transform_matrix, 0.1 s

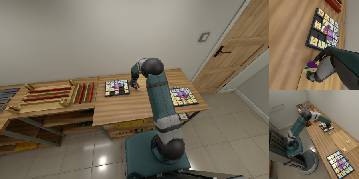R 625 54 68, -10 -52 -85, 46 73 -50, 24, tips 15 20 124, 15 74 125, 7 44 63. Base. Head -8 51. Camera 16 163 796, 62 -9 -78, -14 -99 0
matrix: -0.881 0.463 -0.100 0.625 0.443 0.731 -0.519 0.054 -0.167 -0.501 -0.849 0.068; gripper: 0.024; thumb: 0.015 0.020 0.124; index: 0.015 0.074 0.125; middle: 0.007 0.044 0.063
base: 0.000 0.000 0.000
head: -0.141 0.891

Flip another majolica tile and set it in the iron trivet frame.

matrix: -0.649 0.753 -0.104 0.639 0.733 0.583 -0.351 0.103 -0.204 -0.305 -0.930 0.067; gripper: 0.009; thumb: 0.016 0.030 0.122; index: 0.016 0.063 0.123; middle: 0.007 0.045 0.063
head: -0.141 0.890
